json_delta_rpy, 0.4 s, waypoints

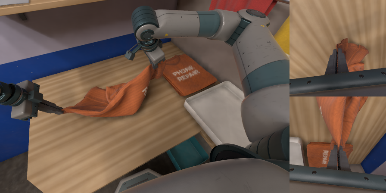R 574 -238 1011, 32 -31 -89, 94 22 26, 4. L 535 231 916, 19 -27 -94, 98 -6 21, 4. Base. Head -20 52. Camera 126 -25 1405, 58 -21 -79, -34 -94 0

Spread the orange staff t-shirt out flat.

{"right": {"position": {"x": -22.6, "y": -34.4, "z": 0.1}, "rotation": {"roll": 0.0, "pitch": 0.1, "yaw": -4.4}, "grip": 0.01}, "left": {"position": {"x": 12.5, "y": -33.4, "z": 1.0}, "rotation": {"roll": 0.0, "pitch": 0.0, "yaw": -4.4}, "grip": 0.01}, "base": {"forward": 3.4, "left": -5.6, "turn_left": 3.2}}
